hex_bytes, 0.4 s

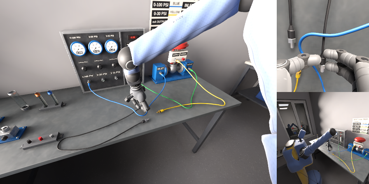R 20 486 490, 18 97 14, -60 -1 80, 6, tips 0 -16 158, 15 10 160, -15 16 160. Base. Head -3 36. Camera 522, 0 59 81, 100 0 0

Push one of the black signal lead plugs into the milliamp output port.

4E36F258F75B80D4DFFFF8008137F48007EC7F98007EA7F7800800800800800
